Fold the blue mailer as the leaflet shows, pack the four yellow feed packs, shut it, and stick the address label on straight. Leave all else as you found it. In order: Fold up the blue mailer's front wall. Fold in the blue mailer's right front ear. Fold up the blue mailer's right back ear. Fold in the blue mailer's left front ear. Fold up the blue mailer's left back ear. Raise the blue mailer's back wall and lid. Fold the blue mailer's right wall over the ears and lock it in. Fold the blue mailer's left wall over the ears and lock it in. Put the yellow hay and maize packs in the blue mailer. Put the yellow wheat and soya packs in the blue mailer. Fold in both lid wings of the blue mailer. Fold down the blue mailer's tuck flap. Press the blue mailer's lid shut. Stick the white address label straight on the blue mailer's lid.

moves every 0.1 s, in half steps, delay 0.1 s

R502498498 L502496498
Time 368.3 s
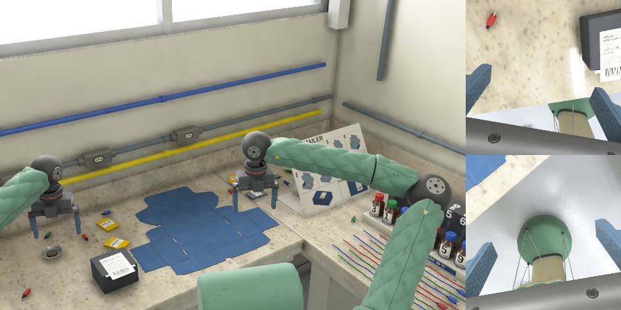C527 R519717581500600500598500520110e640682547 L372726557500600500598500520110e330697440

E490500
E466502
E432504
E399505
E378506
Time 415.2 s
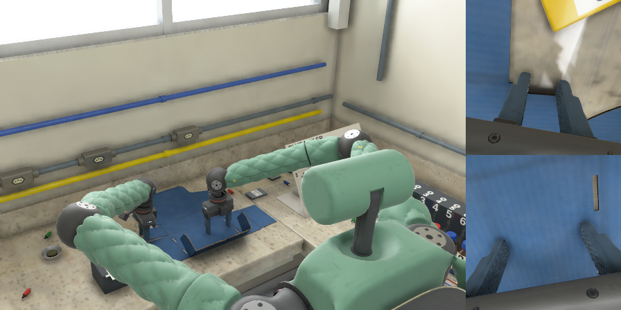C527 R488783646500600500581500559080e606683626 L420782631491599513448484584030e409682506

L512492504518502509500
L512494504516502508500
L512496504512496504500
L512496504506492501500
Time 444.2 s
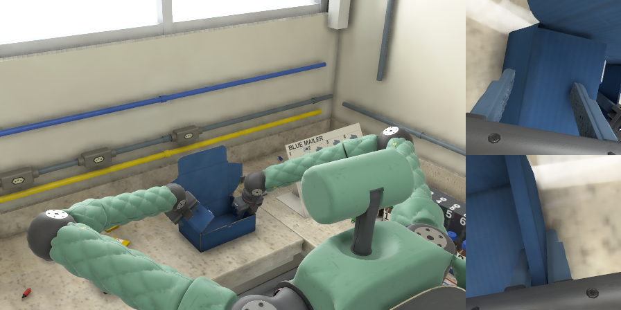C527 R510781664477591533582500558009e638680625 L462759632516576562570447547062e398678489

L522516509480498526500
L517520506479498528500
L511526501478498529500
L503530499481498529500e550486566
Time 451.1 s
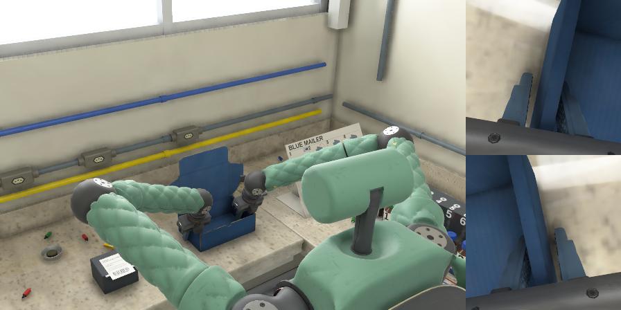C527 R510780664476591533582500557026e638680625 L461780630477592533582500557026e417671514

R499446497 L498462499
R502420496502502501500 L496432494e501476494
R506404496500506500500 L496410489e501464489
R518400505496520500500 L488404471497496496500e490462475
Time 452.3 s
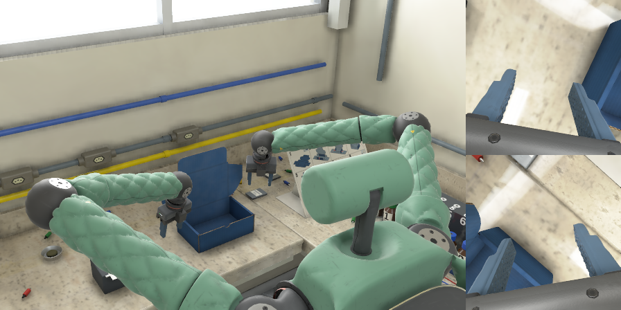C527 R530744673502596529599503486081e649664621 L447754598483597519568497573076e399655480

R540470514492542498500 L457490398487480487500e465514424
R523480507496526498500 L456490397487480487500e466514420
R508492502498510499500 L458488401488482487500e470516422
L459490399488482487500e474516419
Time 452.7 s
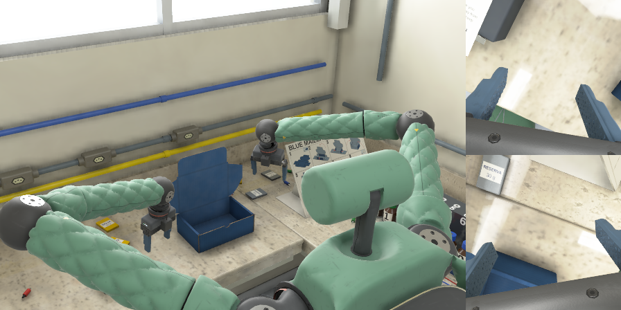C527 R537739676509597523592500461110e650662620 L439752578490599510557497582077e392656461

L459490399488482487500e476516419
L464490412490484488500e483514431
L472488432491486491500e487514446
L484494456494492495500
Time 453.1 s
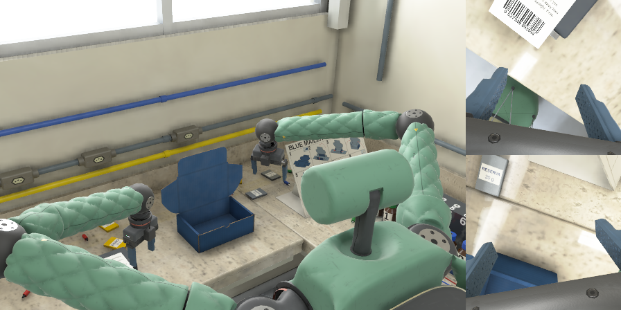C527 R537739676509597522592500461110e650662620 L431750559498600502547499588077e388658443

hold
hold
hold
hold
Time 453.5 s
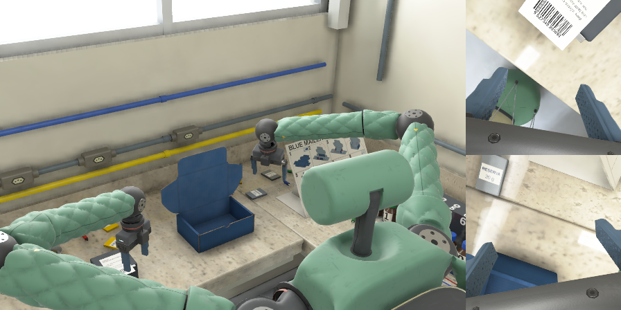C527 R537740676509597522592500461110e650662620 L429750555500600500545500589077e387659440

hold
L502496496
R504494496 L502496496
hold
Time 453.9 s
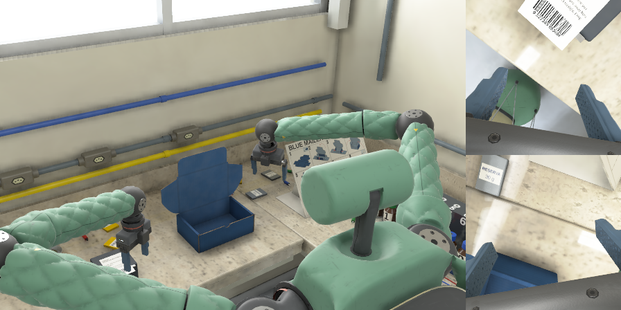C527 R537740676509597522592500461110e650662620 L429750555500600500545500589077e387659440

hold
hold
hold
R501494498
R501490498e479494505 Le500498518
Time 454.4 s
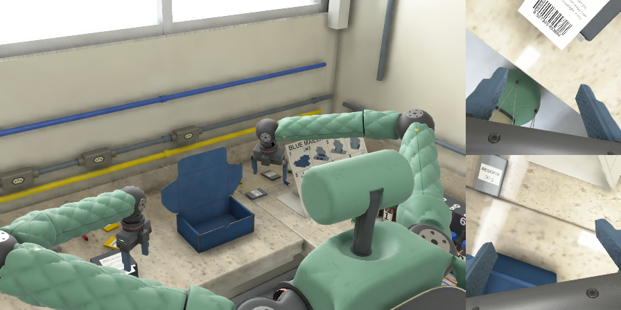C527 R537739676509597522592500461110e650662620 L429750555500600500545500589077e387659440

R501484498e479488505
R502480496e481486506 Le501492521
R504478497e481488506 L502500496e500492522
R501472498e481482506 Le500490522
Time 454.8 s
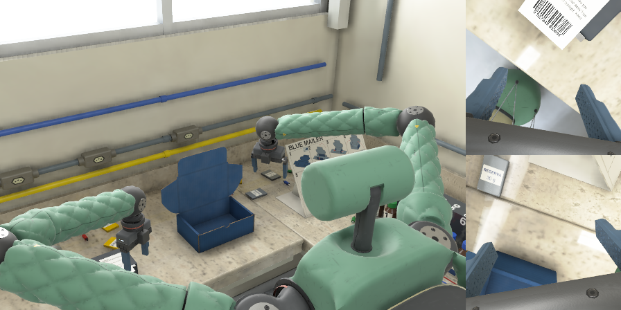C527 R537736676509597522592500461110e650659620 L429750555500600500545500589077e387657441

R501468498e481478506 Le499488524
R501466498e481474506 Le499486524
R501462498e481472506 L501498498e498482526
R502458496e481468506 Le498482526
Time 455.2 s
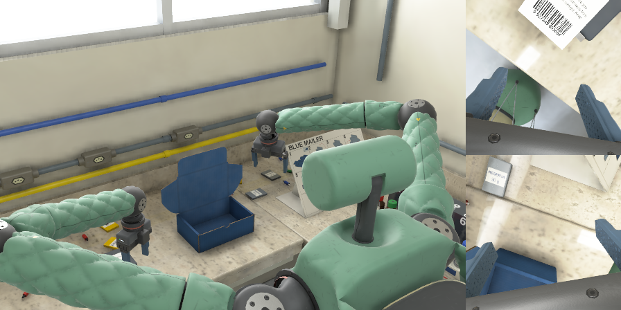C527 R537729676509597522592500461110e650652620 L429750555500600500545500589077e387652443

R502456496e481466506 Le498482526
R501454498e481464506 Le498480526
R501452498e481462506 Le499478529
R502452496e481460506 Le499478529
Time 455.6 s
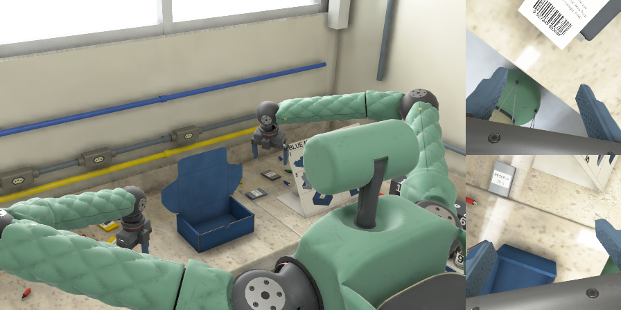C527 R537721676509597522592500461110e650645620 L429750555500600500545500589077e386649445

R502450496e481460506 Le499478529
R501450498e479460505 Le501478530
R501450498e479464505 Le502482528
R501450498e479466505 Le500486527
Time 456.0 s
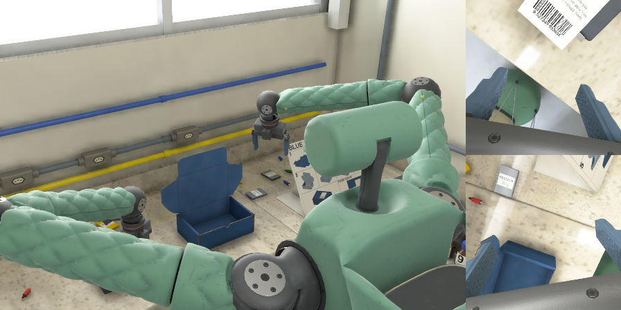C527 R537710676509597522592500461110e650633620 L429750555500600500545500589077e386642448

R502450496e481464506 Le500486527
R502452496e481462506 Le501482530
R502454496e479462507 Le501480530
R501458498e479464507 Le501480530
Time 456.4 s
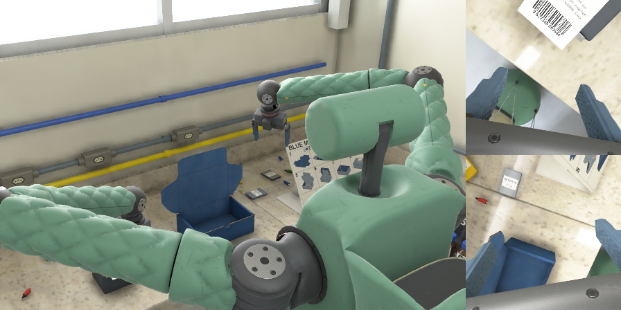C527 R537701676509597522592500461110e651624620 L429750555500600500545500589077e386637451

R501462498e479464507 L501496498e503480530
R501462498e479468507 Le503484529
R502466496e479474507 Le503490526
R502470496e479480507 Le502492523
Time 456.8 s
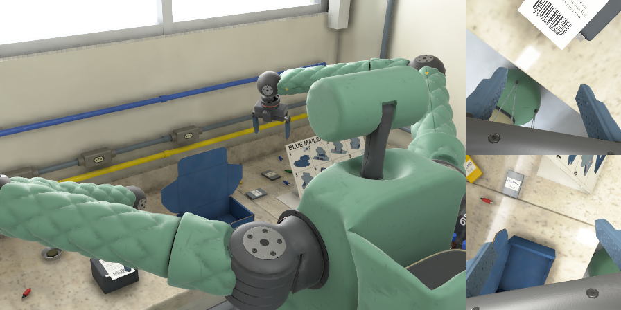C527 R537695676509597522592500461110e650618620 L429750555500600500545500589077e386633453

R502474496e479486507
R501478498e479492507
R501484498e477492506
R501486498 L501494498
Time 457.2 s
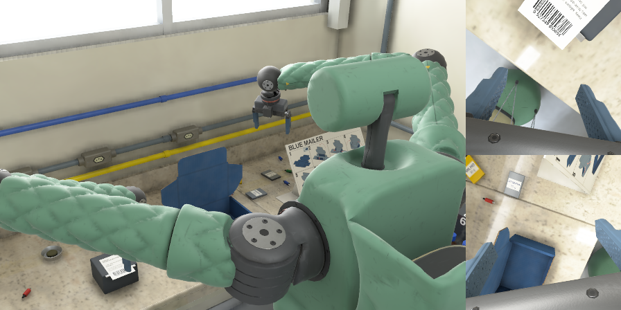C527 R537690676509597522592500461110e650612620 L429750555500600500545500589077e386630454

hold
R502494496
hold
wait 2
B501500500
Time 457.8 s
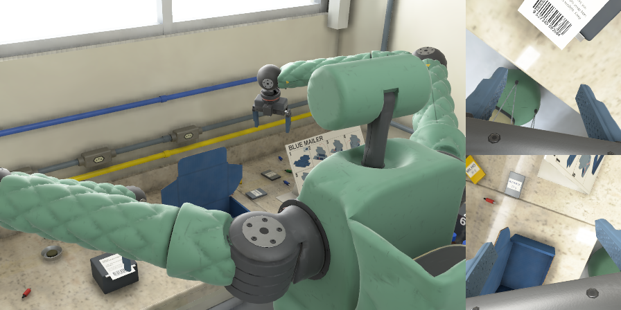C527 R537689676509597522592500461110e650612620 L429750555500600500545500589077e386630454

B503500500
B505499500
B508499501
B511498501
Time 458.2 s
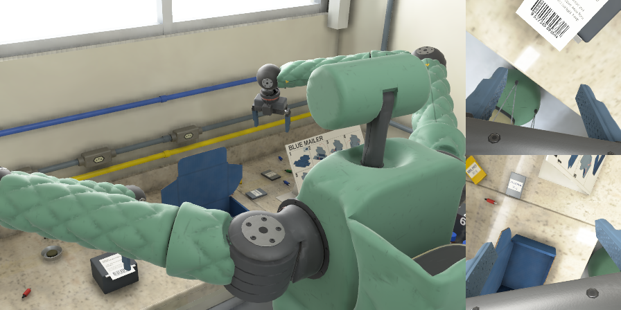C527 R537689677509597522592500461110e650612621 L429750556500600500545500589077e385630455

B513498501
B516498501
B518498501
B521497501
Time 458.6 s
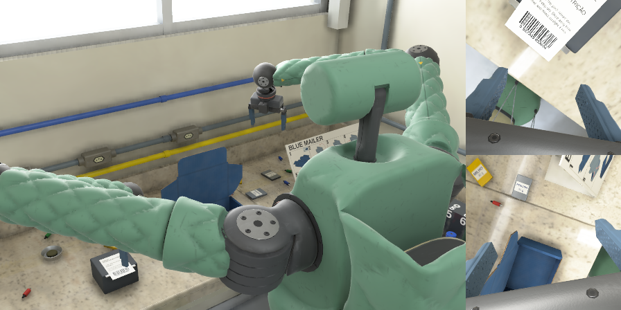C527 R533689683509597522592500462110e646612628 L425750562500600500545500589077e382630461

B522497501
B524497502
B525497502
B527496502
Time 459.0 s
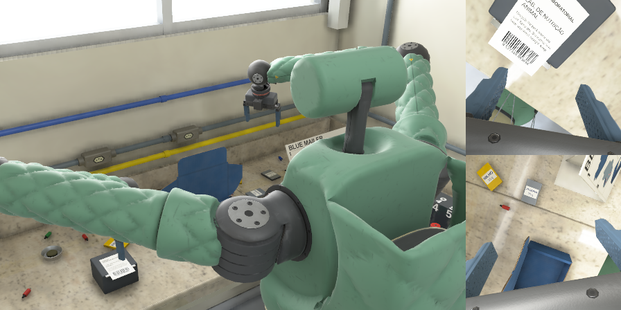C527 R528689692509597522593500462110e641612637 L421750570500600500544500590077e378630469

B528496502
B529496502
B530496502
B530496502
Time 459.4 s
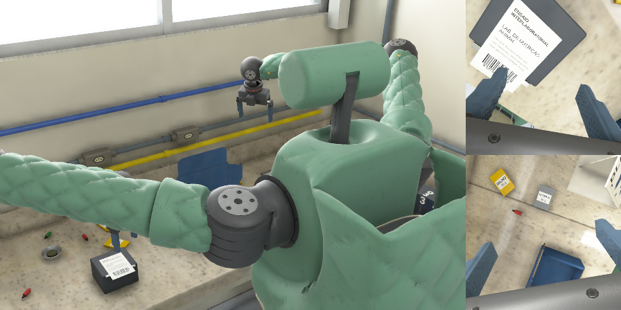C527 R521689703509597522593500463110e635612648 L415750581500600500544500590077e373630479

B530496502
B529496502
B530496502
B529496502
